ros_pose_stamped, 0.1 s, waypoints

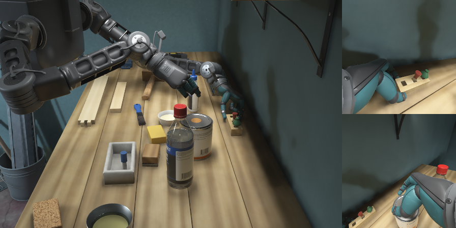R 661 -215 206, 41 49 -77, 77 -64 0, 21, tips 15 21 124, 15 72 125, 6 44 74, -10 40 66. L 762 10 20, 5 -72 -69, -98 -15 9, 22, tips 15 -21 124, 16 -72 125, 6 -45 63, -10 -43 56. Camera 913 -1207 633, -28 85 -44, 95 31 -1
right_pose: {position: {x: 0.6611, y: -0.2150, z: 0.2063}, orientation: {x: -0.853, y: -0.398, z: -0.306, w: 0.143}}
right_gripper: {position: 0.0215}
right_thumb: {thumb_x: 0.0153, thumb_y: 0.0213, thumb_z: 0.1239}
right_index: {index_x: 0.0152, index_y: 0.0721, index_z: 0.1254}
right_middle: {middle_x: 0.0061, middle_y: 0.0435, middle_z: 0.0742}
right_ring: {ring_x: -0.0102, ring_y: 0.0402, ring_z: 0.0660}
left_pose: {position: {x: 0.7618, y: 0.0098, z: 0.0205}, orientation: {x: 0.709, y: -0.585, z: 0.273, w: 0.285}}
left_gripper: {position: 0.0220}
left_thumb: {thumb_x: 0.0154, thumb_y: -0.0212, thumb_z: 0.1241}
left_index: {index_x: 0.0155, index_y: -0.0718, index_z: 0.1250}
left_middle: {middle_x: 0.0062, middle_y: -0.0446, middle_z: 0.0627}
left_ring: {ring_x: -0.0100, ring_y: -0.0427, ring_z: 0.0562}

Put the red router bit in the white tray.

right_pose: {position: {x: 0.7059, y: -0.1583, z: 0.1663}, orientation: {x: -0.842, y: -0.421, z: -0.304, w: 0.148}}
right_gripper: {position: 0.0213}
right_thumb: {thumb_x: 0.0154, thumb_y: 0.0211, thumb_z: 0.1239}
right_index: {index_x: 0.0150, index_y: 0.0722, index_z: 0.1254}
right_middle: {middle_x: 0.0057, middle_y: 0.0438, middle_z: 0.0735}
right_ring: {ring_x: -0.0102, ring_y: 0.0407, ring_z: 0.0658}
left_pose: {position: {x: 0.7622, y: 0.0104, z: 0.0214}, orientation: {x: 0.709, y: -0.585, z: 0.273, w: 0.285}}
left_gripper: {position: 0.0070}
left_thumb: {thumb_x: 0.0175, thumb_y: -0.0373, thumb_z: 0.1206}
left_index: {index_x: 0.0174, index_y: -0.0550, index_z: 0.1210}
left_ring: {ring_x: -0.0099, ring_y: -0.0427, ring_z: 0.0561}
